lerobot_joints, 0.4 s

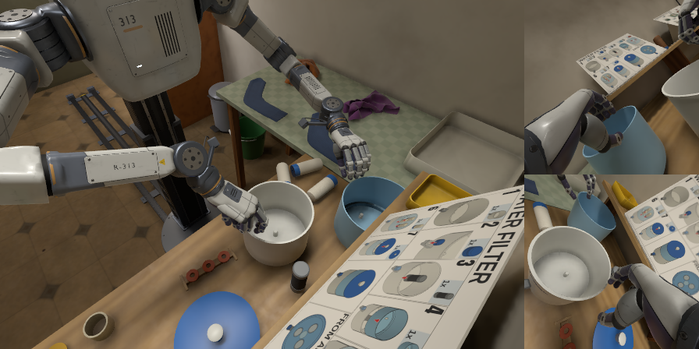R joints 87 37 -115 114 36 -51 65, 510 -74 201, 7 -10 -99, 82 57 0, 58, tips 15 10 125, 24 83 125, 7 83 125, -10 40 66, -21 39 60. L joints 4 45 -20 93 130 -15 -89, 585 260 181, 60 -37 -71, -60 38 -70, 37, tips 15 -21 124, 21 -73 125, 4 -73 125, -12 -73 121, -27 -75 109. Torso joints 848. Base. Camera 803 -268 781, -49 44 -75, 68 73 -2
{"right_j1.pos": 87.0, "right_j2.pos": 36.5, "right_j3.pos": -114.6, "right_j4.pos": 113.8, "right_j5.pos": 36.3, "right_j6.pos": -50.8, "right_j7.pos": 65.2, "right_grip.pos": 60, "right_thumb_x.pos": 15.1, "right_thumb_y.pos": 10.5, "right_thumb_z.pos": 124.7, "right_index_x.pos": 23.7, "right_index_y.pos": 82.9, "right_index_z.pos": 125.3, "right_middle_x.pos": 6.7, "right_middle_y.pos": 83.4, "right_middle_z.pos": 125.2, "right_ring_x.pos": -9.8, "right_ring_y.pos": 39.9, "right_ring_z.pos": 66.0, "right_little_x.pos": -21.2, "right_little_y.pos": 39.0, "right_little_z.pos": 59.6, "left_j1.pos": 4.4, "left_j2.pos": 44.8, "left_j3.pos": -20.2, "left_j4.pos": 92.8, "left_j5.pos": 130.1, "left_j6.pos": -15.5, "left_j7.pos": -88.6, "left_grip.pos": 38, "left_thumb_x.pos": 15.2, "left_thumb_y.pos": -21.1, "left_thumb_z.pos": 124.0, "left_index_x.pos": 21.4, "left_index_y.pos": -73.1, "left_index_z.pos": 125.2, "left_middle_x.pos": 3.6, "left_middle_y.pos": -72.6, "left_middle_z.pos": 125.0, "left_ring_x.pos": -12.4, "left_ring_y.pos": -73.5, "left_ring_z.pos": 121.4, "left_little_x.pos": -27.4, "left_little_y.pos": -75.2, "left_little_z.pos": 109.0, "t1.pos": 848.4, "forward.pos": 0.0, "left.pos": 0.0, "turn_left.pos": 0.0}

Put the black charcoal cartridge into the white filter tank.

{"right_j1.pos": 83.1, "right_j2.pos": 28.3, "right_j3.pos": -107.7, "right_j4.pos": 94.5, "right_j5.pos": 41.5, "right_j6.pos": -63.0, "right_j7.pos": 83.4, "right_grip.pos": 60, "right_thumb_x.pos": 15.2, "right_thumb_y.pos": 10.1, "right_thumb_z.pos": 124.7, "right_index_x.pos": 23.7, "right_index_y.pos": 83.1, "right_index_z.pos": 125.3, "right_middle_x.pos": 6.6, "right_middle_y.pos": 83.6, "right_middle_z.pos": 125.2, "right_ring_x.pos": -9.8, "right_ring_y.pos": 39.8, "right_ring_z.pos": 65.9, "right_little_x.pos": -21.0, "right_little_y.pos": 38.9, "right_little_z.pos": 59.6, "left_j1.pos": 1.1, "left_j2.pos": 42.3, "left_j3.pos": -18.7, "left_j4.pos": 95.9, "left_j5.pos": 128.9, "left_j6.pos": -2.0, "left_j7.pos": -88.9, "left_grip.pos": 39, "left_thumb_x.pos": 15.3, "left_thumb_y.pos": -20.8, "left_thumb_z.pos": 124.0, "left_index_x.pos": 21.4, "left_index_y.pos": -73.2, "left_index_z.pos": 125.2, "left_middle_x.pos": 3.7, "left_middle_y.pos": -72.7, "left_middle_z.pos": 124.9, "left_ring_x.pos": -12.4, "left_ring_y.pos": -73.8, "left_ring_z.pos": 121.4, "left_little_x.pos": -28.1, "left_little_y.pos": -74.9, "left_little_z.pos": 108.6, "t1.pos": 848.2, "forward.pos": 0.1, "left.pos": 0.0, "turn_left.pos": 0.0}
